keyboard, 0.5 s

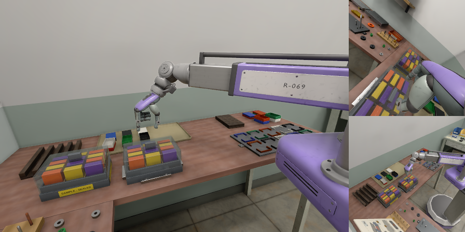R -122 247 603, 1 100 -2, -96 1 -29, 31, tips 15 13 122, 15 83 123, 6 36 87, -8 31 78, -18 32 70. Base. Camera 441, -2 33 95, 100 5 0

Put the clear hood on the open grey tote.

> r9
